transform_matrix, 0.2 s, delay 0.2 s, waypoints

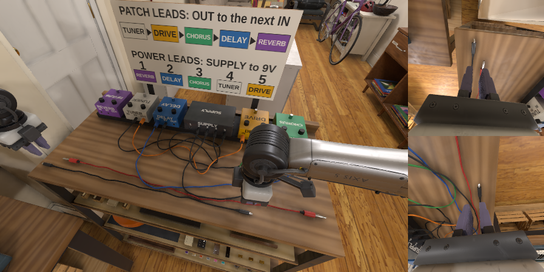R 455 -43 93, 0 -1 -100, -100 -8 0, 16. L 456 590 93, 0 0 -100, 100 -9 0, 16. Base. Camera 237 19 516, 66 16 -73, 23 -97 0
right matrix: 0.085 -0.996 0.001 0.455 -0.996 -0.085 -0.006 -0.043 0.007 0.000 -1.000 0.093; gripper: 0.016
left matrix: 0.089 0.996 0.003 0.456 0.996 -0.089 0.003 0.590 0.004 0.003 -1.000 0.093; gripper: 0.016
base: 0.000 0.000 0.000

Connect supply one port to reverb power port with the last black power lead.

right matrix: 0.015 -1.000 -0.001 0.446 -1.000 -0.015 0.002 -0.036 -0.002 0.001 -1.000 0.093
left matrix: 0.028 1.000 0.003 0.448 1.000 -0.028 0.004 0.601 0.004 0.003 -1.000 0.093
